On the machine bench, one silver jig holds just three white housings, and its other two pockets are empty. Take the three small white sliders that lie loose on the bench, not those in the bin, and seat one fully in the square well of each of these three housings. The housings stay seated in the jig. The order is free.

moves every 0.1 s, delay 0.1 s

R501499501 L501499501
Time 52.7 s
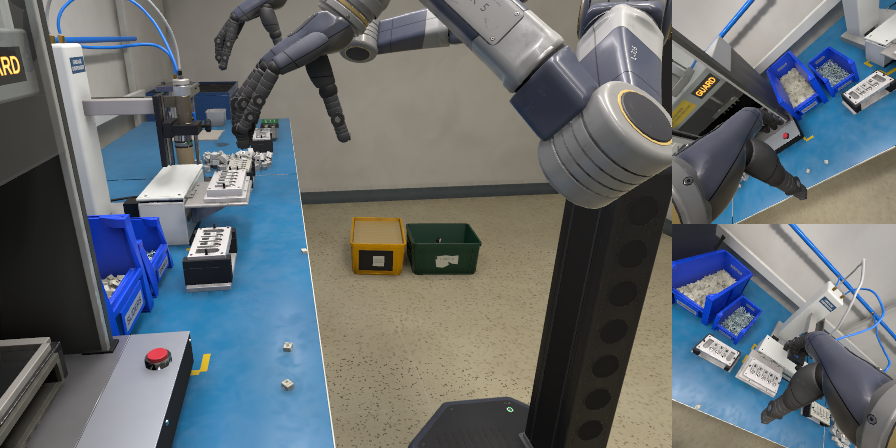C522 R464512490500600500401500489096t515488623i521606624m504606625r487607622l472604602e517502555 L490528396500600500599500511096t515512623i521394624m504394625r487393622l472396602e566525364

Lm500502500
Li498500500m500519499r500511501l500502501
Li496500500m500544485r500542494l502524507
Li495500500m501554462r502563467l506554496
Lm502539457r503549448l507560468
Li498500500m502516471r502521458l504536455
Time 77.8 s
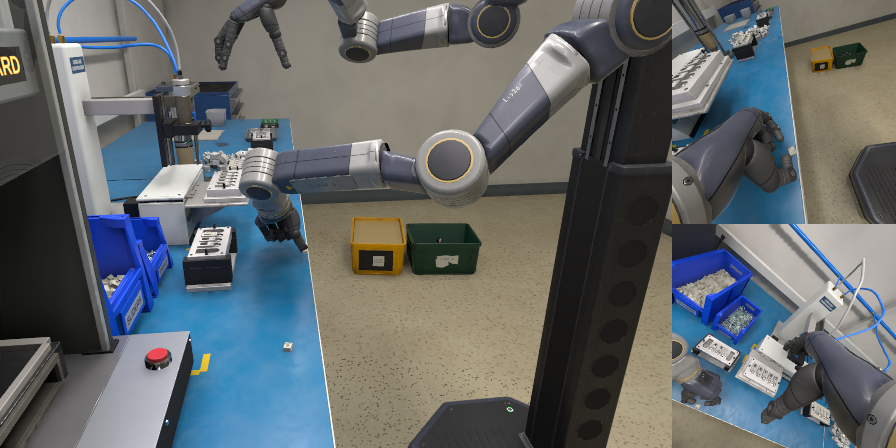C522 R464512490500600500401500489096t515488623i521606624m504606625r487607622l472604602e517502554 L484601474536593513535500406011t517472606i518434608m506457574r490460566l479461559e543544414

L505508501e498498501
L503505500
L503502500
hold
hold
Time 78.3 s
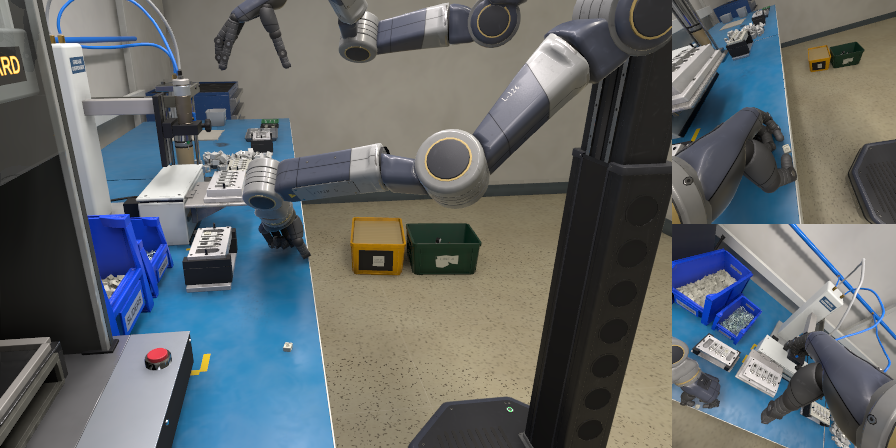C522 R464512490500600500401500489096t515488623i521606624m504606625r487607622l472604602e517502554 L485603474535593513535500406011t517472606i518434608m506457574r490460566l479461559e544544414

hold
Lt500495500i500505500
hold
Li501506500
Li501506500
Lt500499500i501506500
Lt500498500i500506500
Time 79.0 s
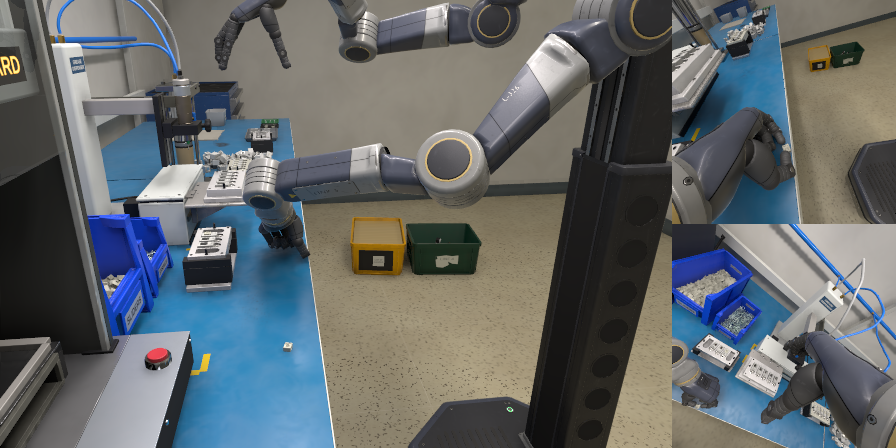C522 R464512490500600500401500489096t515488623i521606624m504606625r487607622l472604602e517502554 L485603474535593513535500406002t517467606i519442609m506457574r490460566l479461559e544544414

Lt500501500i500501499
L501500500t500499498i500503497m500499499r500500499l500499499
Lt501496497i501504496m500500497r500500497l501500497
Li501504498l501499497
Li501505498m500500497r500500497
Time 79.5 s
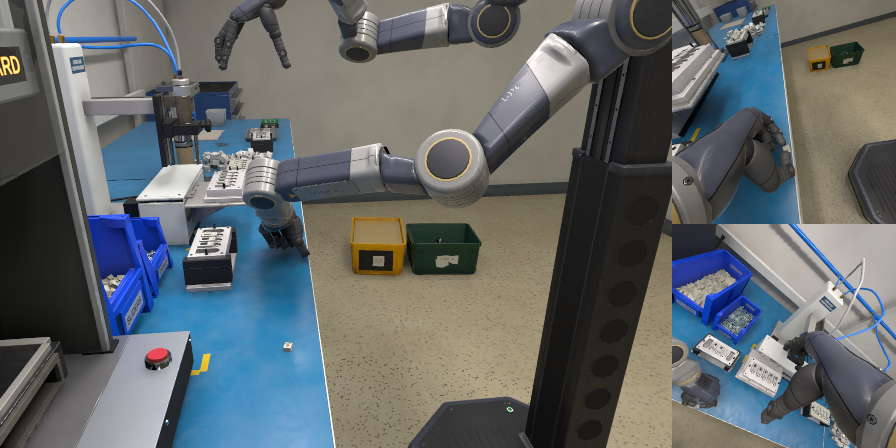C522 R464512490500600500401500489096t515488623i521606624m504606625r487607622l472604602e517502554 L485604474535593513535500406002t518467606i518443608m506457572r490460564l479461557e543544414

L502498499t500496498m500500497r500500497l501499498
L502496499m500500497l500500498
L501492500m500500497r500500497l500500498
L499485497501497500500
L495477491501492500500m500500497r500499497l500499498
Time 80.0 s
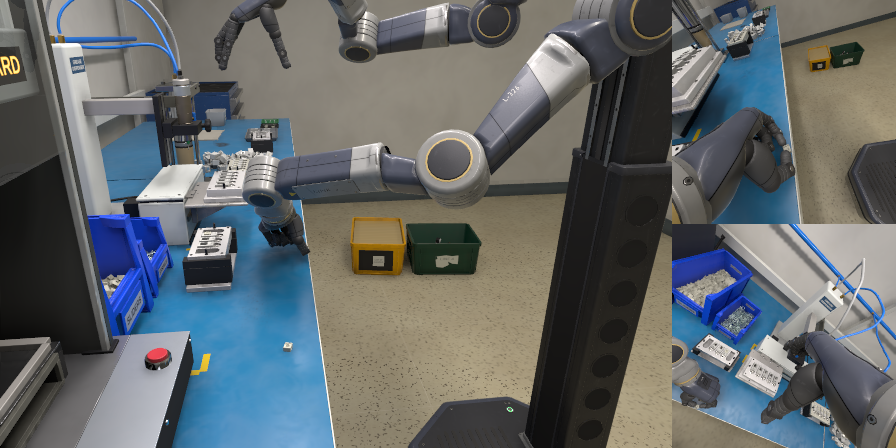C522 R464512490500600500401500489096t515488623i521606624m504606625r487607622l472604602e517502554 L484600473535593514536500407002t518467607i519443608m506457567r490460560l479460554e544544412

L491471483502485499500
L486468475503478499500m500500497r500499498l500499498
L482468471503473499500
L481471472504472499500
L479474474504472499500m500498499r500499499l500499499
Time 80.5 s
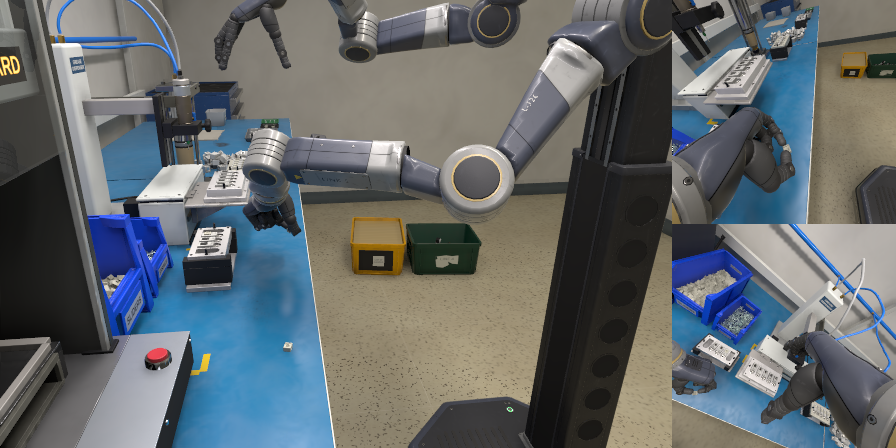C522 R464512490500600500401500489096t515488623i521606624m504606625r487607622l472604602e517502554 L475584461527591532571504430002t518467607i519443608m506457563r490459557l478459552e552549402

L476479477504472500500e508503489
L472483481504472500500
L469488485503472500500t499496497r500498499
L466492488503472501500
L463496492503472502500
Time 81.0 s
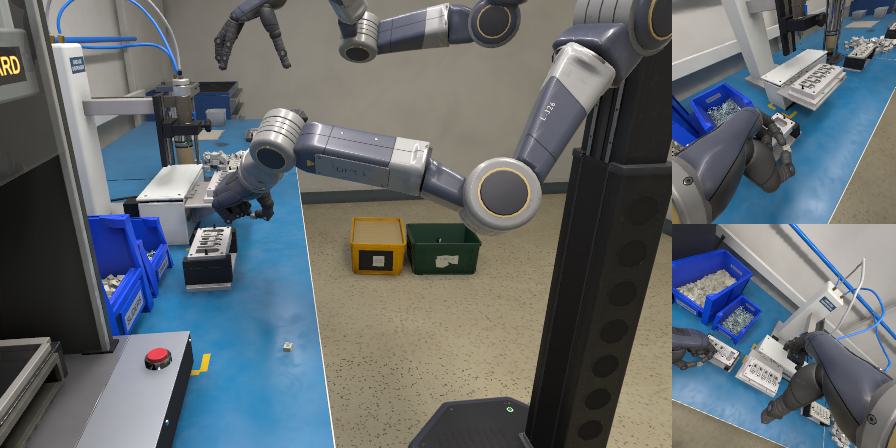C522 R464512490500600500401500489096t515488623i521606624m504606625r487607622l472604602e517502554 L460576452508588546595507471002t518467607i519443608m506455563r490457556l478458551e554550400

L465499495503474502500
L470499497502479502500
L478499498501484502500
L486499500501490502500
L493500500501494501500
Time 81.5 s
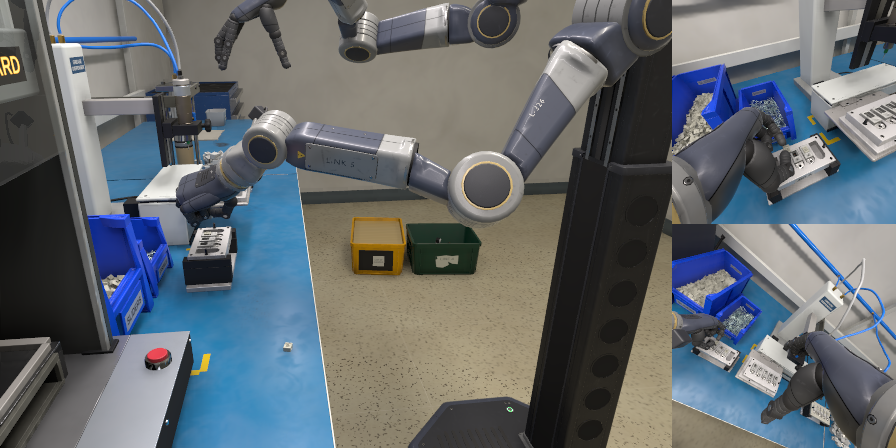C522 R464512490500600500401500489096t515488623i521606624m504606625r487607622l472604602e517502554 L443575450486586549599510511002t517466606i519443609m506455563r490457556l478458551e550548404

hold
L500500500
L501500500
hold
L502499500500499500500
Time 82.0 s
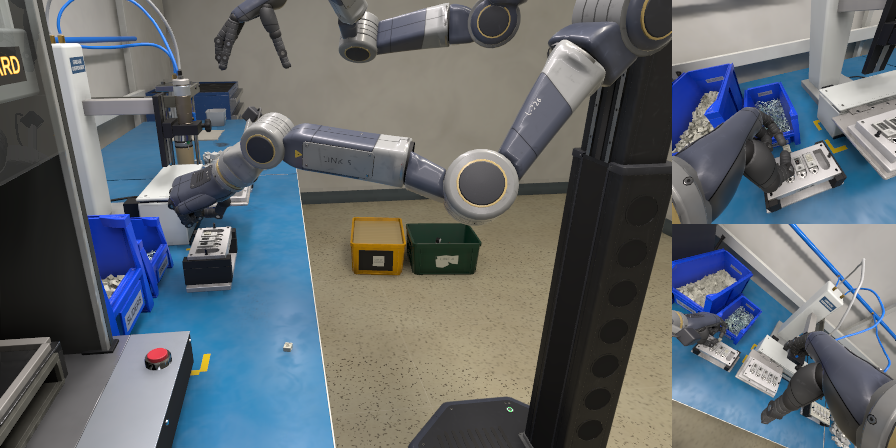C522 R464512490500600500401500489096t515488623i521606624m504606625r487607622l472604602e517502554 L441575450484586549599510513002t517466606i519443609m506455563r490457556l478458551e550548405

hold
hold
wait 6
L501506507505499504500
L501512514510499507500
L502517511510500508500
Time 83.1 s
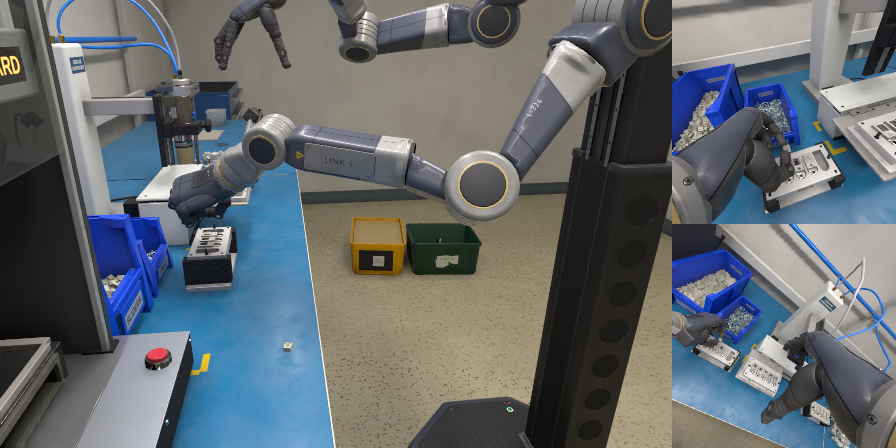C522 R464512490500600500401500489096t515488623i521606624m504606625r487607622l472604602e517502554 L441577452480583553598513516002t517466606i519443609m506455563r490457556l478458551e553551406

L502517503507500508500
L502515499504500506500
L501512499501500504500
L501508500
L502506501
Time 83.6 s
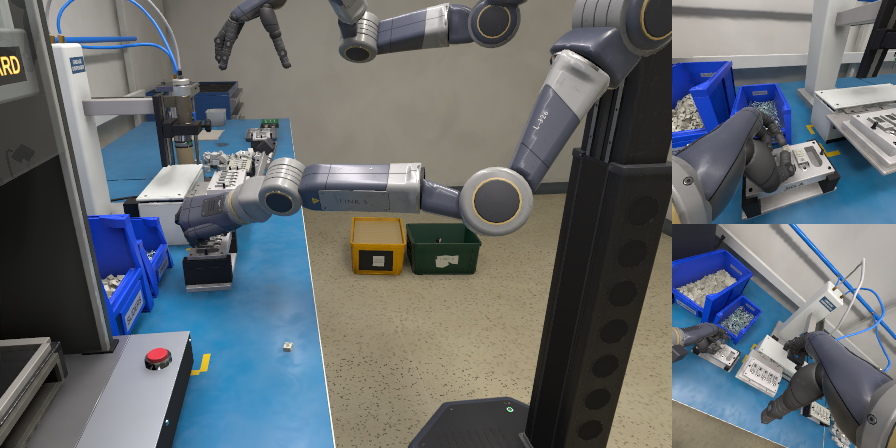C522 R464512490500600500401500489096t515488623i521606624m504606625r487607622l472604602e517502554 L441585454472575560596522517002t517466606i519443609m506455563r490457556l478458551e557554408

L502503501
L501502500
hold
L501499499
L502499498
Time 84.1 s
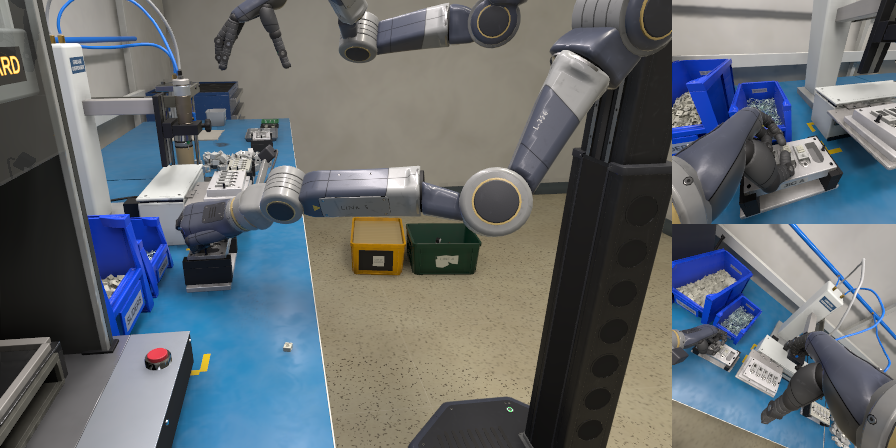C522 R464512490500600500401500489096t515488623i521606624m504606625r487607622l472604602e517502554 L441587454472575560596522517002t517466606i519443609m506455563r490457556l478458551e557554408

hold
L502499499498500500500
L502499500496499500500
L502499501493498499500e497498501
L502499502490497499500
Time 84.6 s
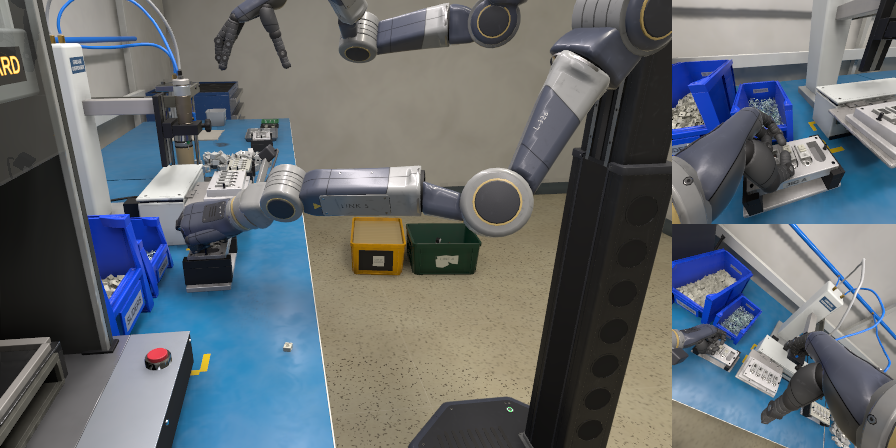C522 R464512490500600500401500489096t515488623i521606624m504606625r487607622l472604602e517502554 L441587453472578556596523517002t517466606i519443609m506455563r490457556l478458551e557555408

L501499502489497499500
L501499501489497499500
L502499501489497498500
L502499502489497497500
L501498501491497496500
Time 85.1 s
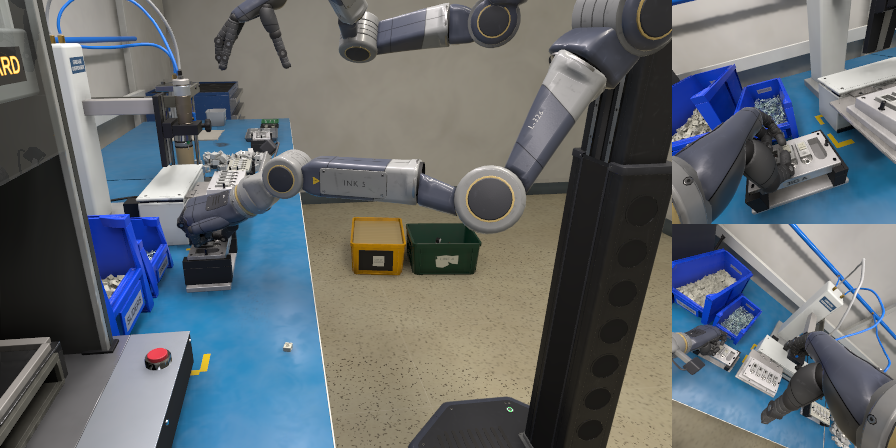C522 R464512490500600500401500489096t515488623i521606624m504606625r487607622l472604602e517502554 L442587453472588538596523517002t517466606i519443609m506455563r490457556l478458551e555554412

L501498501493498496500
L501499500496499494500
L501500501499500492500
L501499500501500492500
L501499500502500492500
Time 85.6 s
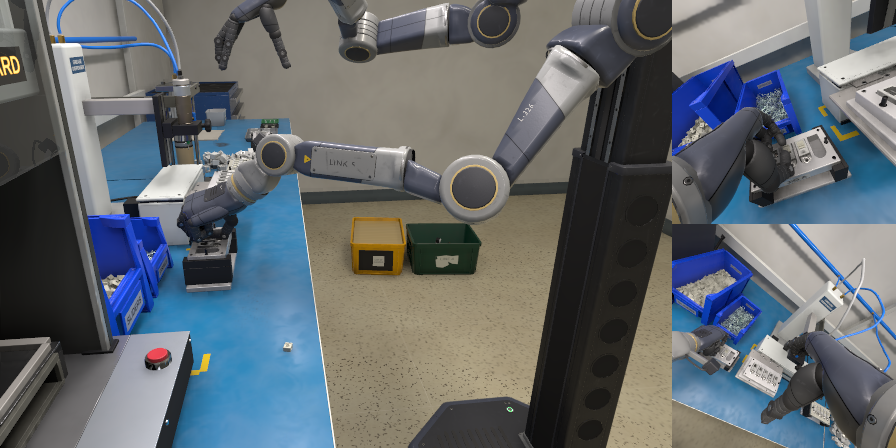C522 R464512490500600500401500489096t515488623i521606624m504606625r487607622l472604602e517502554 L442587453483594530598512518002t517466606i519443609m506455563r490457556l478458551e550550413

L501500500502501491500
L501500500502501492500
L501501500503500494500
L500501500503500496500t500498498
L500501500502500499500t500499499i501504498m500501501r499501501l501501501
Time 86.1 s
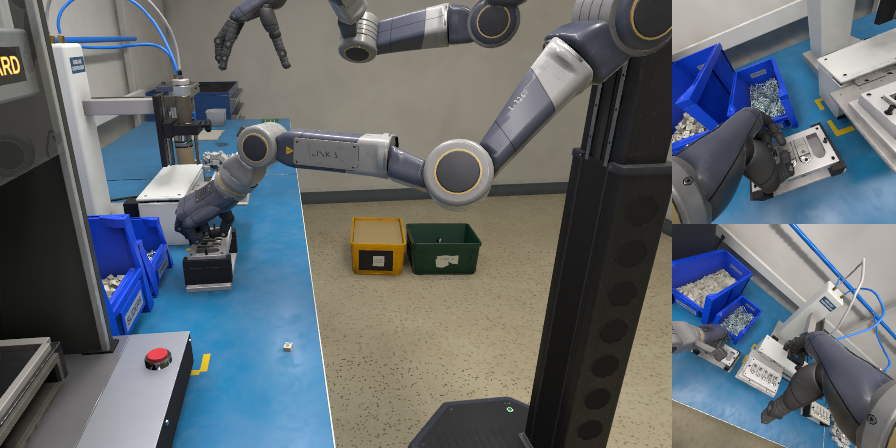C522 R464512490500600500401500489096t515488623i521606624m504606625r487607622l472604602e517502554 L442588454496594535598498518002t517466606i519443609m506455563r490457556l478458551e545546414

L501500499502500500500m500501503r500501503l501501502
L501501499m500501504r500501503l501501503
Li500504498r500501503
hold
hold
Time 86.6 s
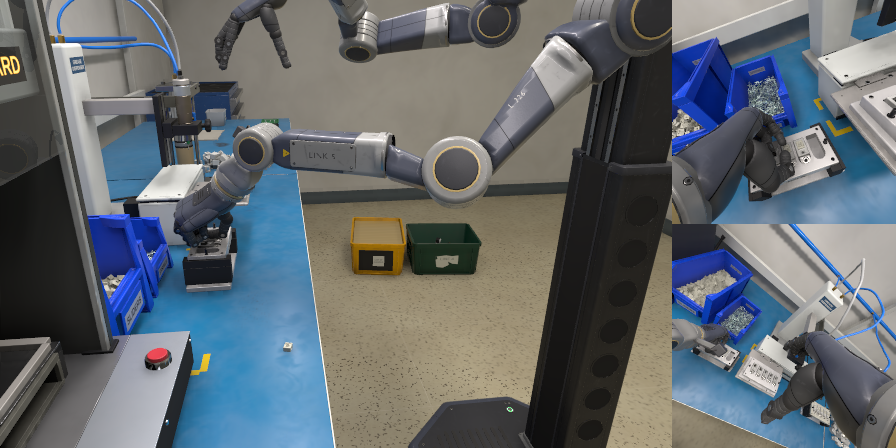C522 R464512490500600500401500489096t515488623i521606624m504606625r487607622l472604602e517502554 L442588454496593536598498518002t517466606i519443608m506456567r490458559l479459554e545546414

Lt500499499i500502499
Lt501500500i501500500r500500499
Lt500502500i500498500
Lt500503500i500497500
Lt500505500i500495500
